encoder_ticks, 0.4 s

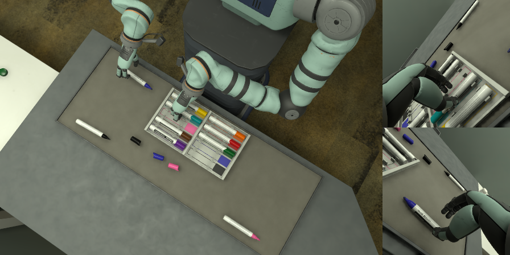R joints 18 59 -48 139 42 -99 105, 335 -215 880, 0 0 -100, 100 -6 0, 31, tips 13 18 104, 18 61 105, 3 61 105. L joints 30 14 -60 114 38 -123 108, 356 -8 863, 0 2 -100, -100 4 0, 19, tips 13 -24 105, 18 -55 105, 3 -55 105. Torso joints 305. Base. Camera 556 161 1893, -16 -10 -98, -54 84 0
2248,2717,1497,3626,2523,916,3241,31,13,18,104,18,61,105,3,61,105,2390,2203,1371,3342,2476,648,3278,19,13,-24,105,18,-55,105,3,-55,105,305,0,0,2048

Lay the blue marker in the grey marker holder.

2249,2716,1496,3624,2522,918,3239,31,13,18,105,18,61,105,3,61,105,2443,2176,1482,3305,2552,585,3265,19,13,-23,105,18,-55,105,4,-55,105,305,0,0,2048
